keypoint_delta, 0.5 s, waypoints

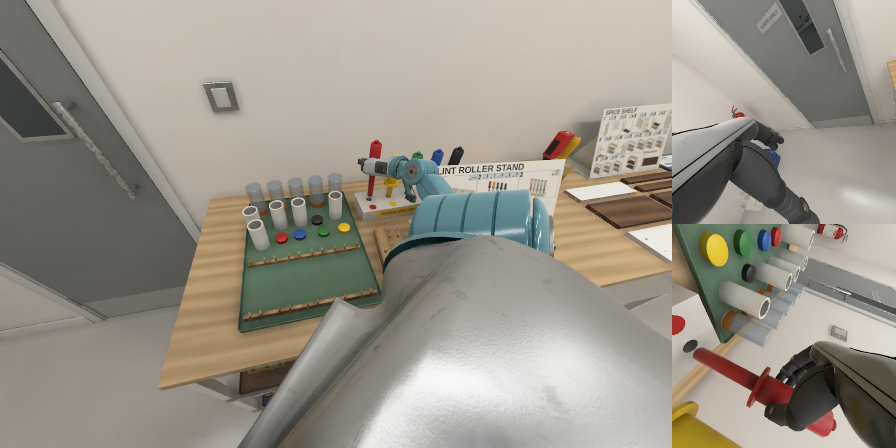R 130 409 685, 9 38 92, -100 0 9, 30, tips 15 24 124, 22 68 126, 4 69 125. L -536 89 -141, 0 100 0, 85 0 -53, 96, tips 15 12 123, 21 -106 124, 4 -106 125. Base. Head -58 46. Camera 617, 0 72 70, 100 0 0

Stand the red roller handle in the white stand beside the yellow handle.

R500519498485500501515499498t503532488i498477492m500488496 L500500500 B500500500
